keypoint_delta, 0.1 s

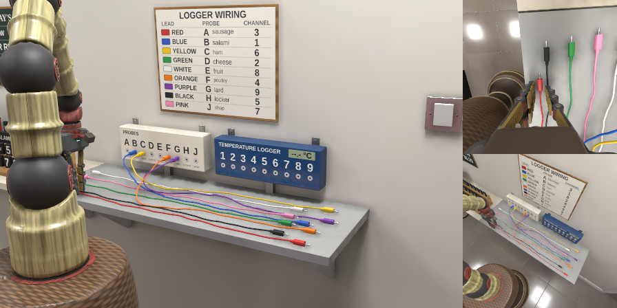R -495 522 1491, 0 100 -1, 51 1 86, 22. Base. Camera 549, -1 28 96, 100 3 0

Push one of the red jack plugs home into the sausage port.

R500503499500501501500501501 B500500500
